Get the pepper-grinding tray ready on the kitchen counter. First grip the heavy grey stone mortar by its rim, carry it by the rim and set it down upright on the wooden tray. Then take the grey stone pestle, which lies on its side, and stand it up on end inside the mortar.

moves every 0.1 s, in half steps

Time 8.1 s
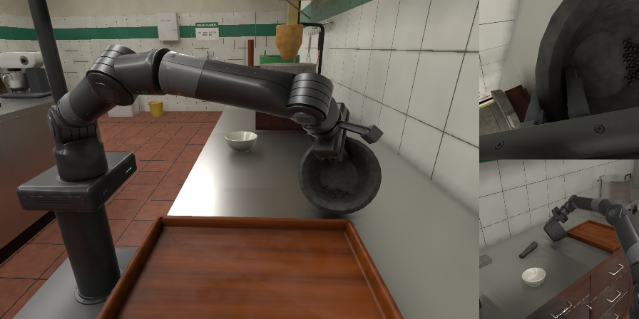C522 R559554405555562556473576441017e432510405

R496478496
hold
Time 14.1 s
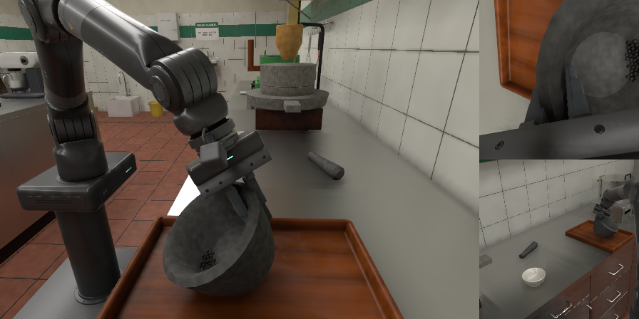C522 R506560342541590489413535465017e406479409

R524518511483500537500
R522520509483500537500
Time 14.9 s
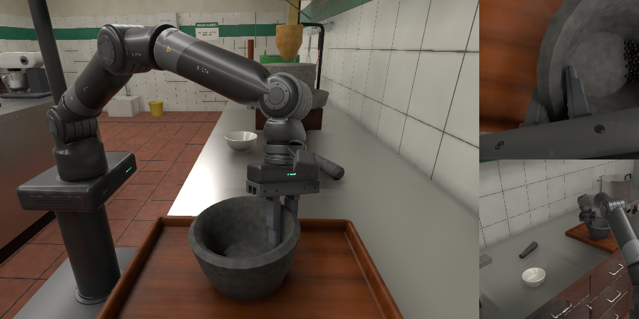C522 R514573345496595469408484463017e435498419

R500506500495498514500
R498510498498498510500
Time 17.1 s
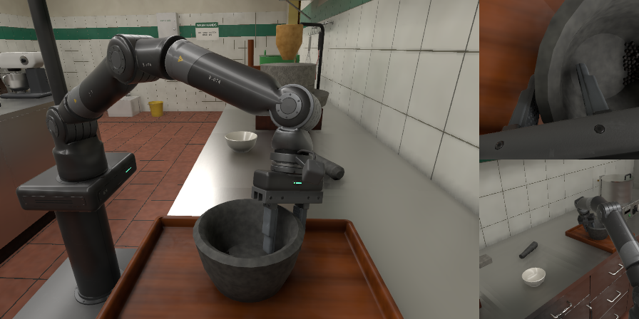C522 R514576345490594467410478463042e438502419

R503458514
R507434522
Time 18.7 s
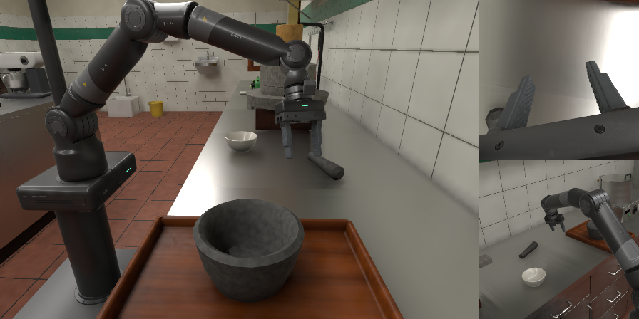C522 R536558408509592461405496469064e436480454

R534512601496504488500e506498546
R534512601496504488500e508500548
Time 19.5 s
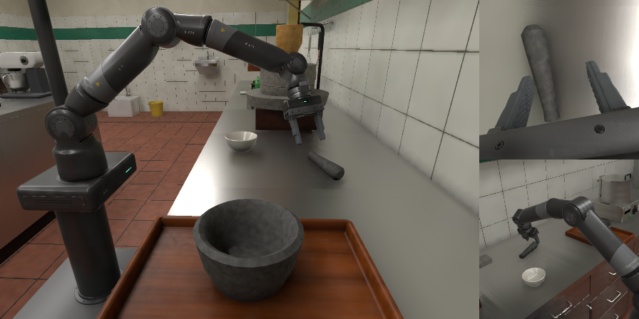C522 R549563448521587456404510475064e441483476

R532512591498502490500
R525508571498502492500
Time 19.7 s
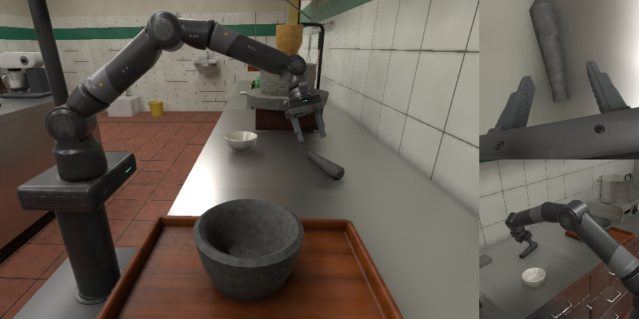C522 R553564460524586455404514475064e442485481

R516506549498502494500
R507502526
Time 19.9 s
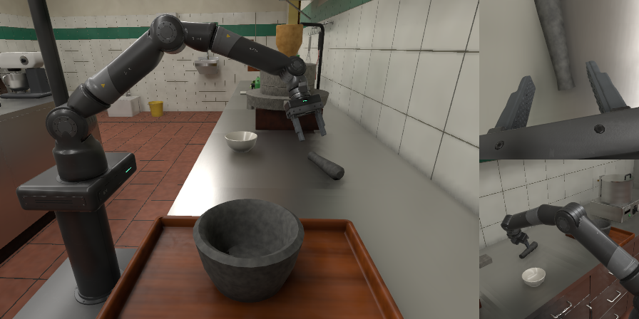C522 R554565463525585454404515476064e443487484

R504500508500500498500
hold
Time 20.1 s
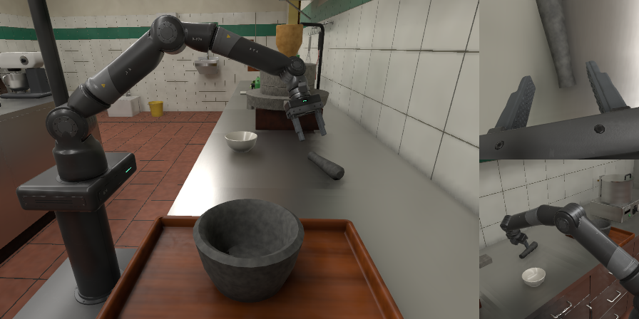C522 R555565464526585454404516476064e443487485

R500500500
R500502498
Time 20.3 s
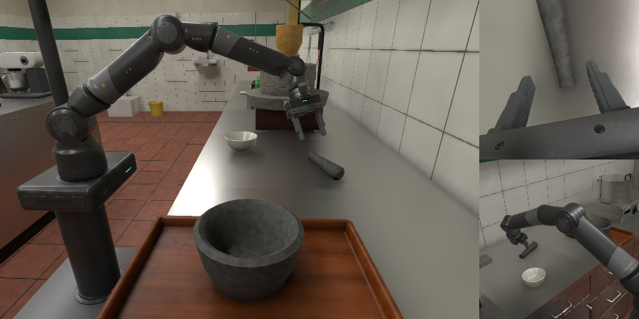C522 R555565464526585454404516476064e443487485

R506510488502500508500
R513520476501500516500
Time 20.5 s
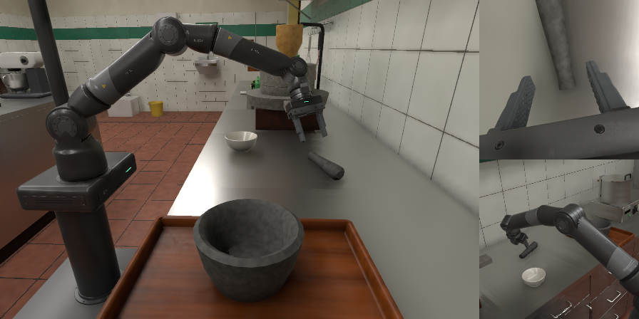C522 R555566463524586454404515476064e444489484

R517534465501500520500
R520542459501502520500
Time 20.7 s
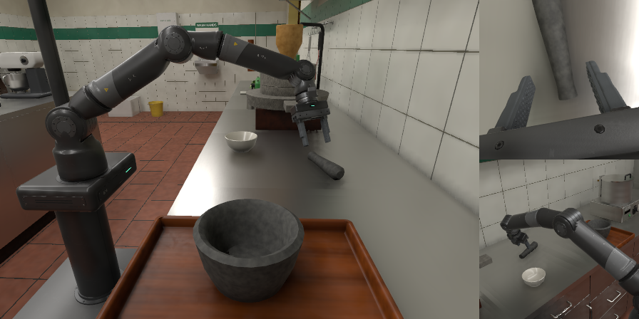C522 R558570459517588455403506476064e449494482

R518550457501502516500
R513552464502500510500
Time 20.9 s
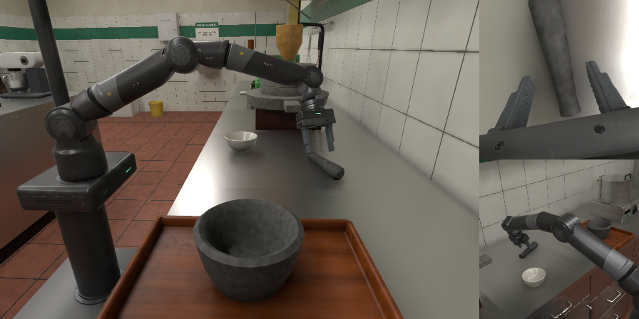C522 R559575455511589455403501477064e454502479

R507544470
R505538478
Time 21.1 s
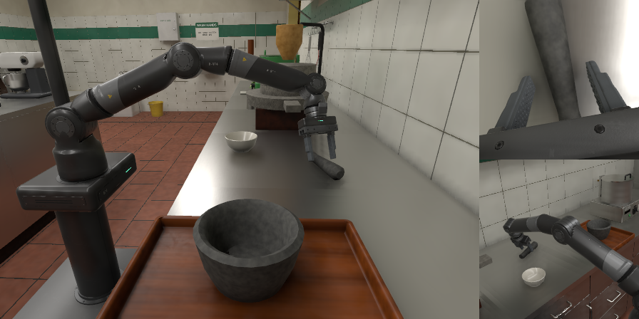C522 R560579452511589456403500476064e456506477

R505528482
R505524486
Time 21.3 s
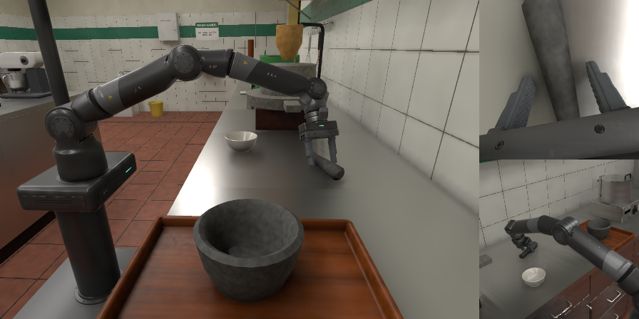C522 R561583450511589456403500477064e456507476

hold
R500504498
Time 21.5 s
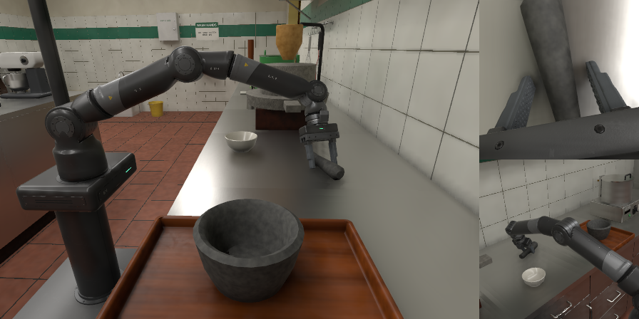C522 R561584449511589456403500477064e457508476

hold
R500500500500500500460
R500498500500500500460
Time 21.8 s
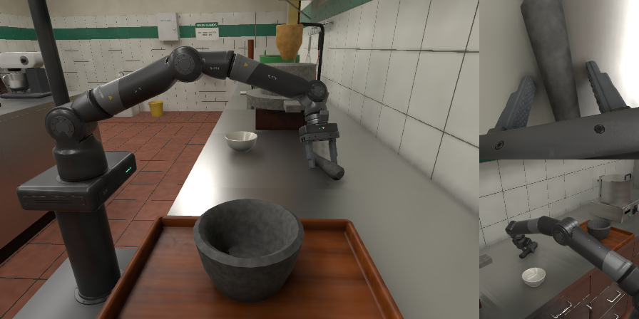C522 R561584449511589456403500477064e457508476

R500500500500500500460
hold
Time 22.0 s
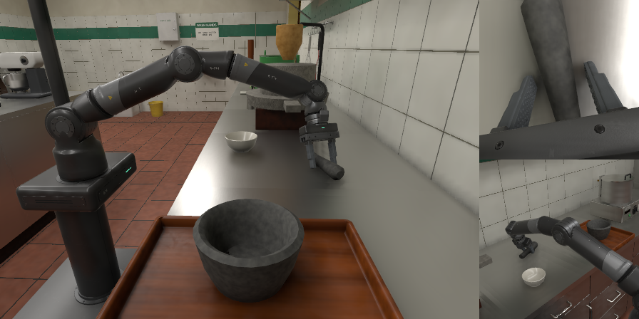C522 R561584449511589456403500476055e457508476

R500500500500500500460
R498498500500500500460
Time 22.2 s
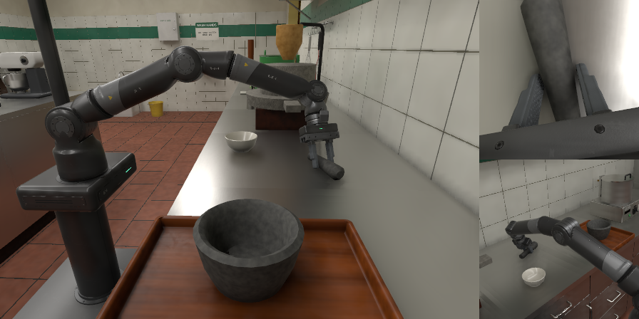C522 R561584449511589456403500477042e457508476

R498498500500500500460
R500500500500500500490
R500500500500500500490
R500500500500500500490
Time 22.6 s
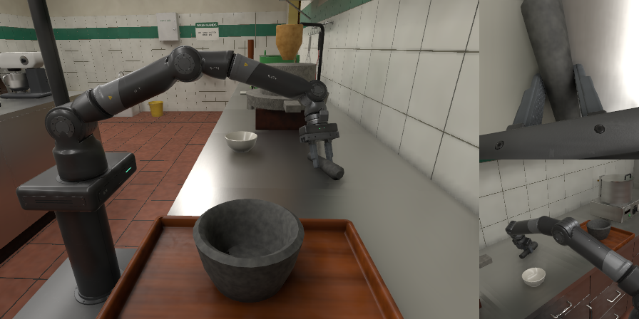C522 R561584449511589456403500476035e457508476

hold
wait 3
R500476500
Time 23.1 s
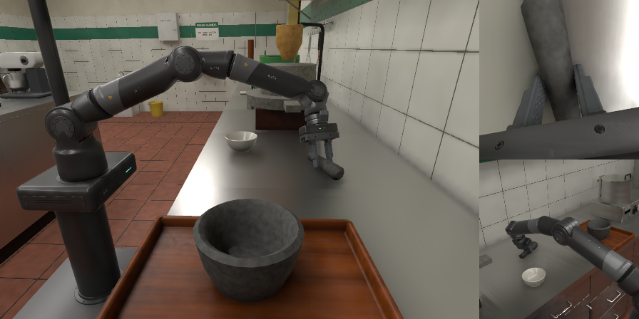C522 R561584449511589456403500476035e457508476

R498452498502502500500
R491422484506506496500
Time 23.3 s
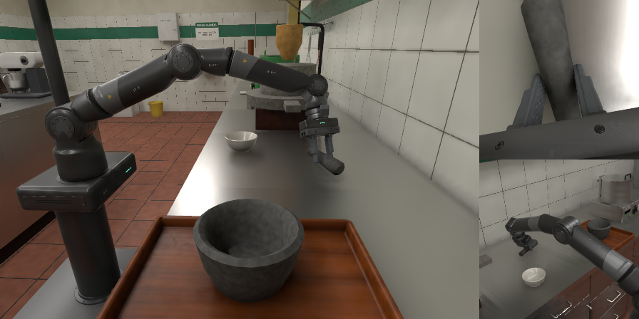C522 R560578449510590457403500477035e456507475

R481412467512510492500
R470414445520514489500e458424444
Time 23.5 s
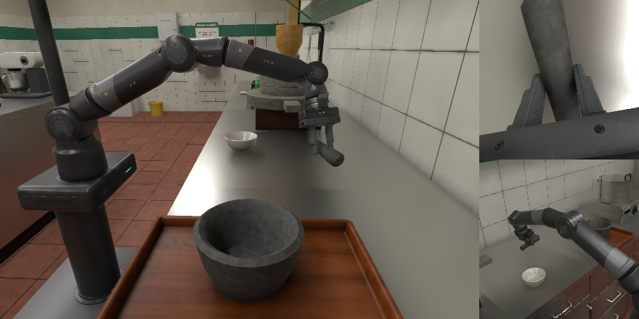C522 R558569445512591461402505482035e453501473

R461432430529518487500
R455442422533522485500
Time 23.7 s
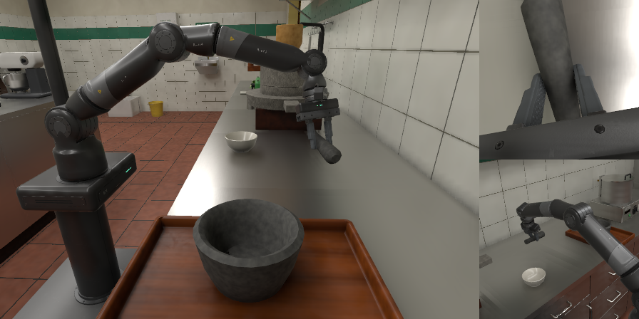C522 R555564439513594468401510487035e448493465

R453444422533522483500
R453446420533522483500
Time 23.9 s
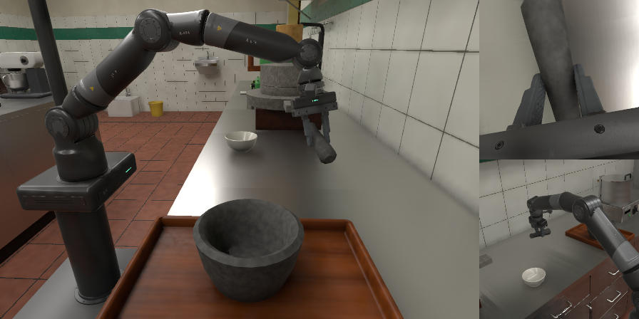C522 R550559431517596479401516497035e442486458

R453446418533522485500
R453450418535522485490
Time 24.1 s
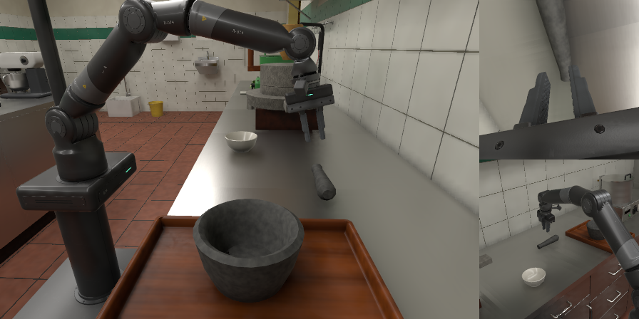C522 R544552421522597491403523510025e436480451

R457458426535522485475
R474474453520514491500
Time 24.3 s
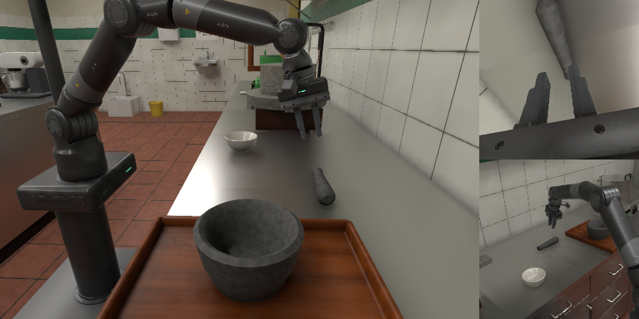C522 R540547413527596500406527520025e430476444

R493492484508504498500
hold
